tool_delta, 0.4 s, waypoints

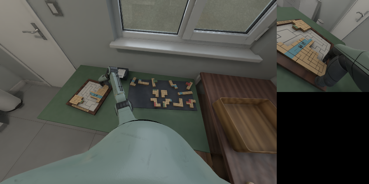R -333 743 589, -1 100 -1, -94 0 35, 41, tips 20 15 149, 20 97 150, 8 53 87, -13 49 78. Base. Camera 781, 0 82 57, 100 0 0

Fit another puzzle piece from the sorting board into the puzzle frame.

R500500491500500500499t500500500i500500500m500500502r500500502 B500500500
